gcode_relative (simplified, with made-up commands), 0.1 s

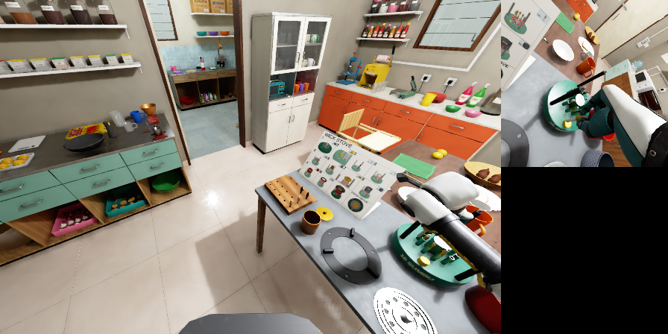R 370 -597 230, -17 -7 -98, 38 -93 1, 0, tips 15 36 124, 16 57 125, 6 44 63, -10 42 56, -22 41 51. Base. Head -1 39. Camera 79 -8 727, 77 -1 -63, -2 -100 0

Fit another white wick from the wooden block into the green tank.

G91 G1 X-6.1 Y-22.7 Z2.4 A-0.1 B0.0 C-2.8 S0.0
